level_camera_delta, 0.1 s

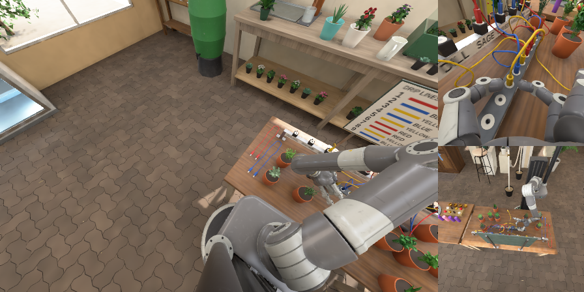R 640 797 209, 86 46 -23, -23 -6 -97, 25, tips 0 -25 158, 30 124 157, 0 23 161, -30 124 158. Base. Head 35 61. Camera 858, 0 87 49, 100 0 0

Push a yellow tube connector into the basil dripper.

R487481503501500501499t500500500i500499501m500501500r500500500 B500500500
